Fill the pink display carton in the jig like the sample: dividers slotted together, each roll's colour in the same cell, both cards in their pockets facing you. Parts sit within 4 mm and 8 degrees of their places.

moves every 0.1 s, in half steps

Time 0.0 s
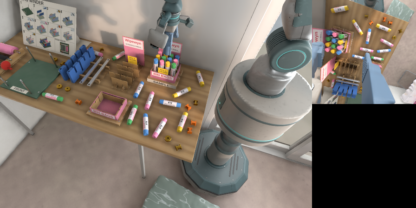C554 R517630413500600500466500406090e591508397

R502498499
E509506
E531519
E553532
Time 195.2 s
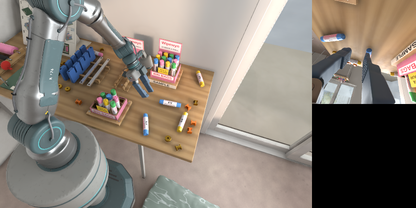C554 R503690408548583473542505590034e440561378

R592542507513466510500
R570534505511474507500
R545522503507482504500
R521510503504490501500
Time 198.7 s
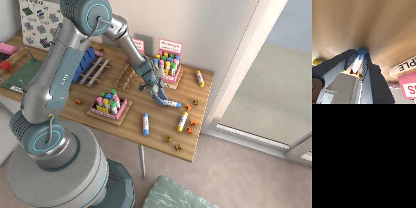C554 R520707409547587489523500597021e455570379

R498490499
R498480499500500502500
R492472500499500504500
R487468499500498508500
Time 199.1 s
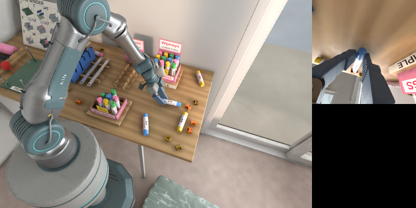C554 R519704409546588489523501597021e454568378

R479470497499496515500
R472476494498494521500
R467480497499494525500
R465482498499494527500
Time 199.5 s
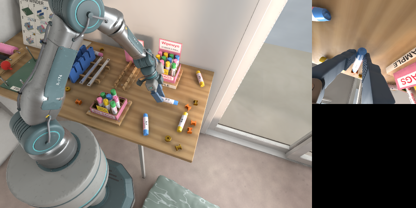C554 R514699408534594490519504598021e452564373

R463478496499492529500
R459476494499490533500
R449472495499490538500
R443468495499488544500
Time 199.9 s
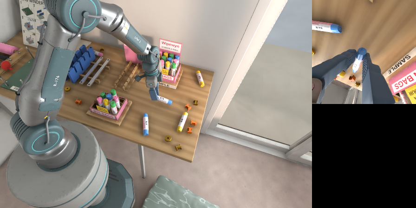C554 R505695408512599490511508599021e451561369

R435464494499486550500
R429460493498486554500
R426456491499486558500
R424454492497484560500
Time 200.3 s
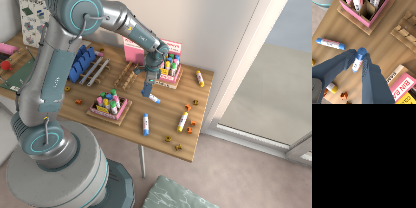C554 R491687407475596489497510599021e454561367

R424454490498484560500
R424454489496484560500
R425452489496484560500
R427450489496484560500
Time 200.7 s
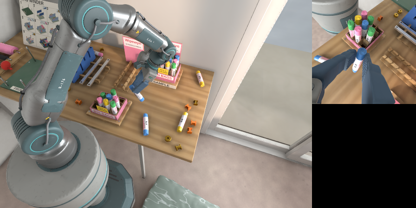C554 R476677405440578483481507598021e459566370

R429452488496484558500
R435456488497486552500
R451464491497490540500
R467476491498494529500
